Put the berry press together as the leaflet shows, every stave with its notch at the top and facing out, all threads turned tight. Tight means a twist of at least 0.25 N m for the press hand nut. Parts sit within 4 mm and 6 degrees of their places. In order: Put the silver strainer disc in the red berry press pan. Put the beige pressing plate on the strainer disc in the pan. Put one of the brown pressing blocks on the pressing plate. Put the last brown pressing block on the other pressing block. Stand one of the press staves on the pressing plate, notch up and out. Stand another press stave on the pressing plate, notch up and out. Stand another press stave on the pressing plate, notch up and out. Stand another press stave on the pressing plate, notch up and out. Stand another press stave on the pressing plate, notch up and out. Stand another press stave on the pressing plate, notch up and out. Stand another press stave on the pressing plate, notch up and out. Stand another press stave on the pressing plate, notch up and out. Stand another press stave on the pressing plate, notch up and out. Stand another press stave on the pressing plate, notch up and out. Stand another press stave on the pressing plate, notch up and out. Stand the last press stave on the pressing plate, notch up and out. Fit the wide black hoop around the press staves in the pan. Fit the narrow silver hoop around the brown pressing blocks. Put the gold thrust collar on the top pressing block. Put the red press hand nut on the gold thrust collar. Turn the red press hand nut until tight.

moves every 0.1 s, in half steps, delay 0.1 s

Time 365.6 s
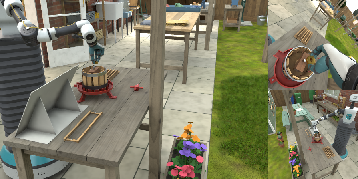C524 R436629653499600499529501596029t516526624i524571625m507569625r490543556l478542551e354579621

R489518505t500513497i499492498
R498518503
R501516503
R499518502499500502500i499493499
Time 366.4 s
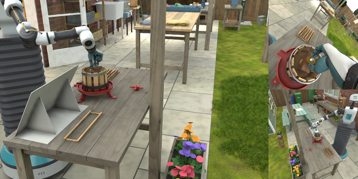C524 R435638653498600500529501596029t515526624i523571626m507568625r490543556l478542551e353584624

Rt502509498i499494499m500497499
R496496502t502508498
Ri499495499
Rt501506499i500496499m500498499
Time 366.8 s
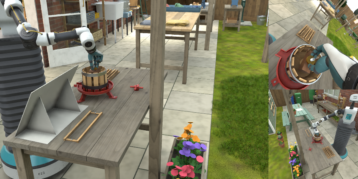C524 R435638653498600499529501596029t516526624i523571626m506568625r490543556l478542551e353584625

Rt500502500i500499500m500499500
Rt500499500i500501500m500501500
Rt500497500i500503500m500503500
Rt501495500i500505500m500505500
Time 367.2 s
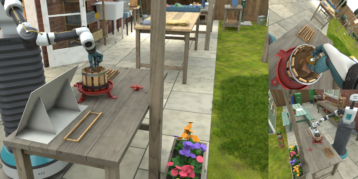C524 R435638654498600499529501596033t515524624i523573626m506570626r490543556l478542551e353584625

Rt500485500i500513500m500516500r500498504l501499504
Rt500487500i500509500m500513500r500499504l500499503
Rt499491500m500508500r500498507l501498506
Rl500499503
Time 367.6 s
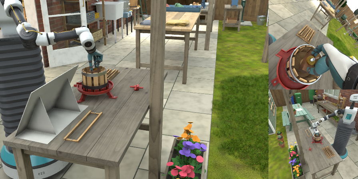C524 R435638653498600499529501596057t515512624i524583626m506583626r490541559l478541554e353584625

Rr500500504l500500503
Rr500500502l501500502
Rr500500502l501500502
Rr500500502
Rr500500502l500500501
R499494502l500500501
